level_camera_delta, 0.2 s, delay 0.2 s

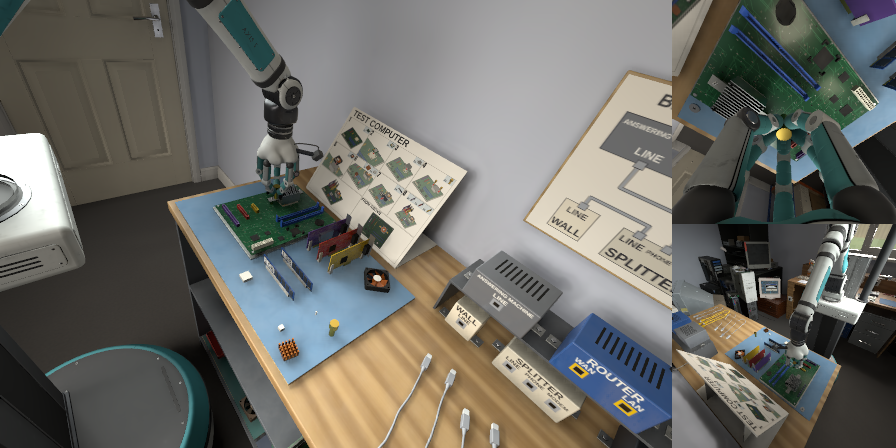R -82 473 712, 0 100 -1, -89 -1 -45, 14, tips 0 -15 145, 14 -4 146, 9 12 146, -9 12 146, -14 -4 146. Base. Camera 581, 11 62 77, 99 -17 0

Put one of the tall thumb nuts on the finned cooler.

R484520537500482501487t500507496i488504493m493491494r508492494l512504493 B500500500
